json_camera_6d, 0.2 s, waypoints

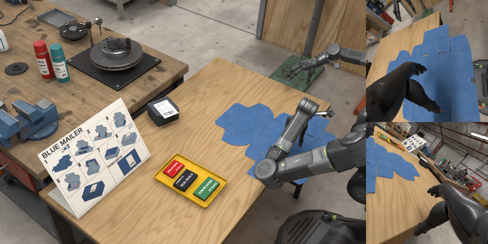R 608 -219 2042, -36 75 56, -92 -17 -36, 96, tips 15 -12 123, 21 105 124, 4 106 125, -13 107 122, -28 104 102. L 505 68 1708, -4 88 48, -7 47 -88, 96, tips 15 12 123, 21 -105 124, 4 -106 125, -13 -107 122, -28 -104 102. Base. Camera 2093, 0 -74 -68
{"right": {"position": [0.608, -0.219, 2.042], "rotation": [0.170, 0.641, -0.748, -0.918, -0.172, -0.357], "gripper": 0.096, "thumb": [0.015, -0.012, 0.123], "index": [0.021, 0.105, 0.124], "middle": [0.004, 0.106, 0.125], "ring": [-0.013, 0.107, 0.122], "little": [-0.028, 0.104, 0.102]}, "left": {"position": [0.505, 0.068, 1.708], "rotation": [0.997, 0.067, -0.049, -0.075, 0.474, -0.878], "gripper": 0.096, "thumb": [0.015, 0.012, 0.123], "index": [0.021, -0.105, 0.124], "middle": [0.004, -0.106, 0.125], "ring": [-0.013, -0.107, 0.122], "little": [-0.028, -0.104, 0.102]}, "base": [0.000, 0.000, 0.000]}

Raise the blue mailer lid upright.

{"right": {"position": [0.607, -0.219, 2.043], "rotation": [0.179, 0.645, -0.743, -0.917, -0.165, -0.364], "gripper": 0.096, "thumb": [0.015, -0.012, 0.123], "index": [0.021, 0.106, 0.124], "middle": [0.004, 0.106, 0.125], "ring": [-0.013, 0.107, 0.122], "little": [-0.028, 0.104, 0.102]}, "left": {"position": [0.523, 0.057, 1.714], "rotation": [0.981, 0.135, -0.139, -0.186, 0.455, -0.871], "gripper": 0.096, "thumb": [0.015, 0.012, 0.123], "index": [0.021, -0.106, 0.124], "middle": [0.004, -0.106, 0.125], "ring": [-0.013, -0.107, 0.122], "little": [-0.028, -0.104, 0.102]}, "base": [0.000, 0.000, 0.000]}
